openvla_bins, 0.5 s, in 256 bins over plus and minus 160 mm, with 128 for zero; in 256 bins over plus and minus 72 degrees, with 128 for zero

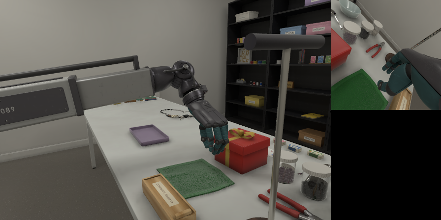R 139 104 612, 4 97 24, 65 16 -74, 29, tips 15 25 122, 21 70 123, 4 70 123, -12 71 120, -27 72 107. Camera 379, -4 -97 -23

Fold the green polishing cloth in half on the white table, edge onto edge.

138 177 123 129 156 134 82 128 128 128 128 128 128 128 128 128 128 128 128 128 128 128
